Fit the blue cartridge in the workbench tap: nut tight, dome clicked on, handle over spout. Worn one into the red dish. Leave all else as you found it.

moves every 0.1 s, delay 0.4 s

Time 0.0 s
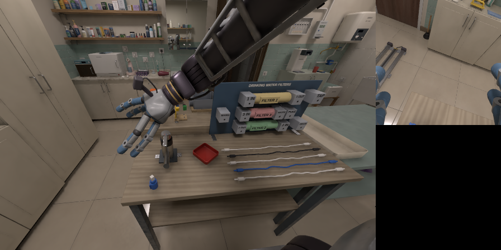C534 R453552320419556484464474589126t518426647i518574647m482574647r482426647e538472256

hold
R501500501499501499500t500504500i500496500m500496500r500504500
R501501503498504498500t500507500i500493500m500493500r500507500
R502503505497508497500t500510500i500490500m500490500r500510500
R504504507495511495500t500510500i500490500m500490500r500510500
R505504510494514494500t500509500i500490500m500490500r500510500
R505505512493515494500t500507500i500489500m500489500r500511500
R505505511493516493500t500505500i500489500m500489500r500511500
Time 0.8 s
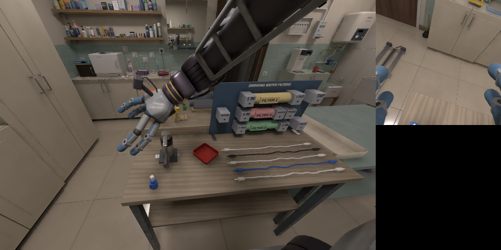C534 R453552321419558486467476591120t518432647i518568647m482568647r482432647e538472255

R505505512493516493500t500505500i500489500m500489500r500511500
R505504511493516493500t500506500i500489500m500489500r500511500
R505506512493516493500t500507500i500489500m500489500r500511500
R505505511493516493500t500508500i500489500m500489500r500511500
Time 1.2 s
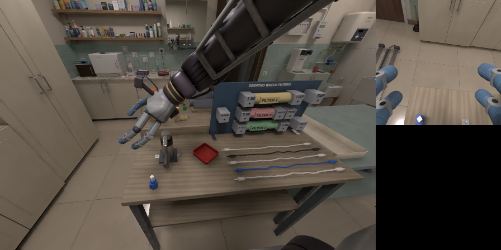C534 R456555326423564496485487598097t518443647i518555647m482555647r482445647e539471253

R504505512493515493500t500509500i500489500m500489500r500511500
R504505512493515493500t500509500i500495500m500495500r500505500
R505505512493516493500t500509500i500495500m500495500r500505500
R505505511493516493500t500509500
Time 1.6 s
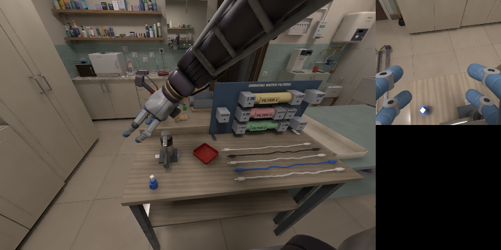C534 R458557331430571507508498600076t518450647i518543647m482543647r482457647e540471252

R504505512493516493500t500505500
R504506512493516493500t500501499
R505505512493516493500t500507499i500490498m500490498r500510498
R505505512493516493500t500502500i500500499m500500499r500500499
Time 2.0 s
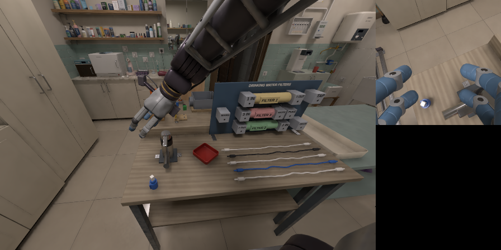C534 R460559337441579514531507595058t518461647i518535647m482535647r482465647e539471253

R504505512493516493500
R504506512493516493500i500505501m500505501r500495501
R505505512493516493500
R505506512493516493500
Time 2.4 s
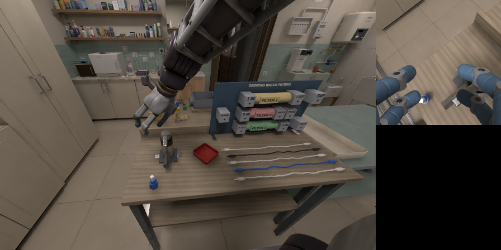C534 R463562342453586518553512584046t518467646i518529646m482529646r482471646e537472256

R504506512493516493500
R504506512493516493500
R504505513493516494500
R505505513493516494500
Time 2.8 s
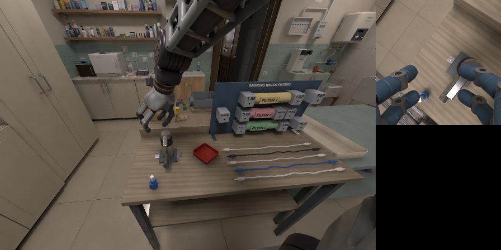C534 R465564347466593518572513568050t518467647i518533647m482533647r482467647e534472261

R505506513493515493500
R504506512493515493500
R504506512492516493500
R505506512493516493500
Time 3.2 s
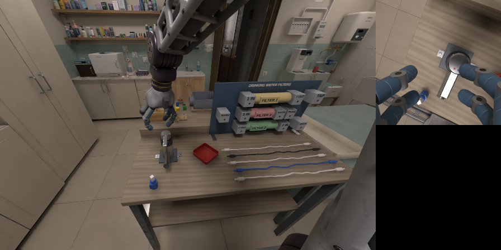C534 R467567353479597514587512547050t518467647i518533647m482533647r482467647e529474268

R504506513493515493500
R503504510495512495500
R503504507496508496500
R502501503498504498500
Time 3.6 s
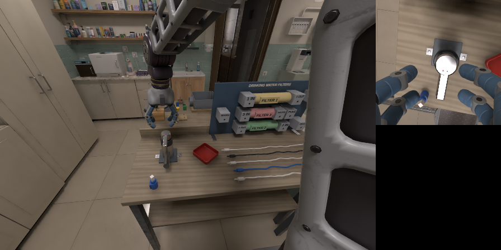C534 R470569358492599507597506525050t518467647i518533647m482533647r482467647e523477277

hold
hold
hold
R500501500
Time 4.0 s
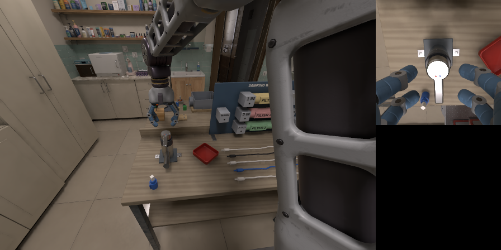C534 R471571362500600500600500509050t518467647i518533647m482533647r482467647e519480285

R500504499
R500508499
R499515498
R499520497
R499523497500499500500
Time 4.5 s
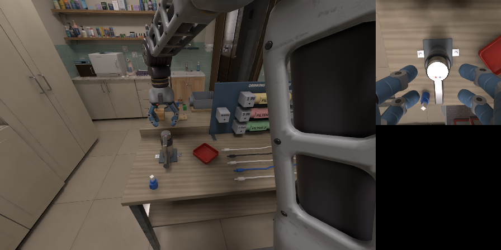C534 R471571362500600500600500509050t518467647i518533647m482533647r482467647e519480285

R499523498
R499521499
R500517500
R500513500
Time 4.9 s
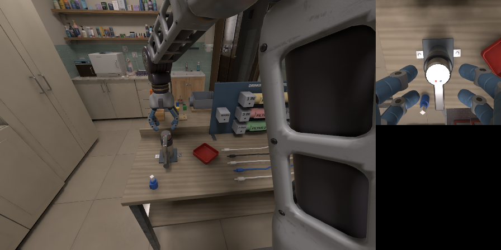C534 R471577361500600500600500509050t518467647i518533647m482533647r482467647e518481286

R500509500
hold
hold
hold
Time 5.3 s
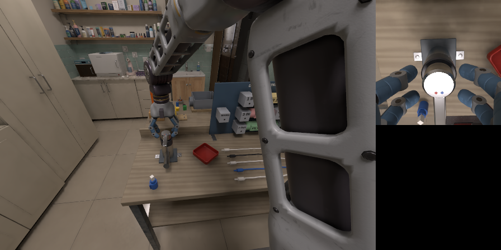C534 R471586360500600500600500509050t518467647i518533647m482533647r482467647e516482289

R500500500t500504500i500496500m500496500r500504500
Rt500507500i500493500m500493500r500507500
Rt500510500i500490500m500490500r500510500
Rt500511500i500488500m500488500r500512500
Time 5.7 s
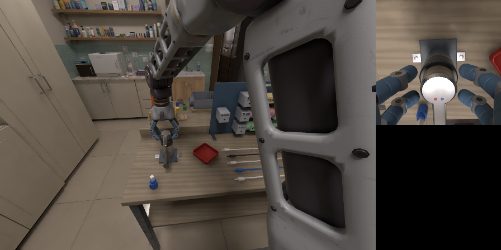C534 R471588360500600500600500509050t518467647i518533647m482533647r482467647e516482289

Rt500505500i500495500m500495500r500505500
Rt500512496i500482494m500482494r500518494
Rt500525488i500465482m500465482r500535482
Rt500537478i500451466m500451466r500548467
